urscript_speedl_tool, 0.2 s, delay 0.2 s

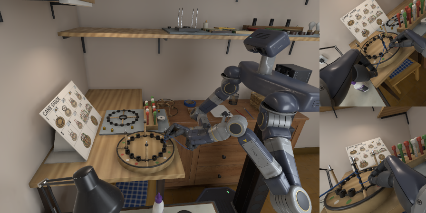R 52 578 809, -77 31 -56, -64 -48 61, 0, tips 11 42 125, 18 49 125, 6 45 64, -11 43 56, -22 41 51. L 156 527 667, -15 96 23, 95 21 -23, 0, tips 14 -41 125, 17 -51 126, 6 -45 63, -10 -43 56, -22 -42 50. Base. Camera 639, 1 44 90, 100 -3 0

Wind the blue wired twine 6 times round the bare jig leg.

speedl(in_tool([0.000, 0.000, 0.000, 0.00, 0.00, 0.00]), a=5) # right
rq_move(255) # right
set_thumb([0.000, 0.000, 0.000]) # right
set_index([0.000, 0.000, 0.000]) # right
set_middle([0.000, 0.000, 0.000]) # right
set_ring([0.000, 0.000, 0.000]) # right
set_little([0.000, 0.000, 0.000]) # right
speedl(in_tool([-0.131, -0.116, 0.003, -0.06, 0.07, -0.02]), a=5) # left
rq_move(255) # left
set_thumb([0.000, 0.000, 0.000]) # left
set_index([0.000, 0.000, 0.000]) # left
set_middle([0.000, 0.000, 0.000]) # left
set_ring([0.000, 0.000, 0.000]) # left
set_little([0.000, 0.000, 0.000]) # left
set_base([0.000, 0.000, 0.00])
